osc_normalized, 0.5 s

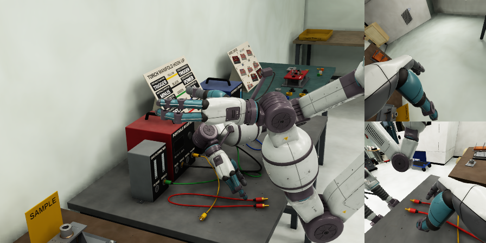R 555 -45 56, -58 -7 -81, -9 100 -3, 48, tips 21 11 153, 21 104 154, 9 55 92. L 694 377 547, 95 -31 10, -31 -95 -2, 119, tips 21 14 152, 30 -130 154, 6 -130 154. Base. Camera 466 1378 881, 20 -91 -36, -98 -20 -4

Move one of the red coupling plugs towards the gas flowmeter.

[-0.028, 0.006, -0.022, 0.000, 0.000, 0.000, 0.20, 0.000, 0.000, 0.000, 0.000, 0.000, 0.000, 0.000, 0.000, 0.000, 0.000, 0.000, 0.000, 0.000, 0.000, 0.000, -1.00, 0.000, 0.000, 0.000, 0.000, 0.000, 0.000, 0.000, 0.000, 0.000, 0.000, 0.000, 0.000]
